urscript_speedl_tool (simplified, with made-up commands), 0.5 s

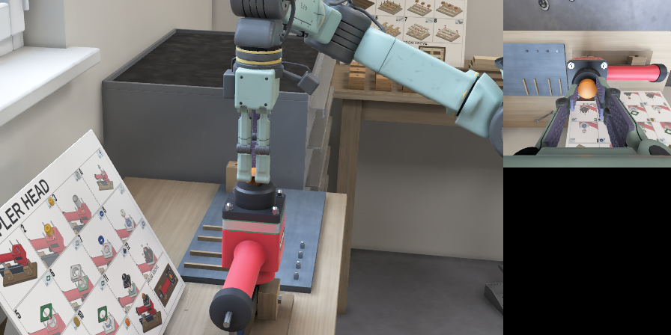R 16 389 1075, 0 100 0, -15 0 -99, 30. Base. Camera 628, 1 34 94, 100 -3 0

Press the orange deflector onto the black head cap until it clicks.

speedl(in_tool([0.001, 0.001, 0.023, 0.00, 0.00, 0.00]), a=5)
rq_move(212)
set_base([0.000, 0.000, 0.000])
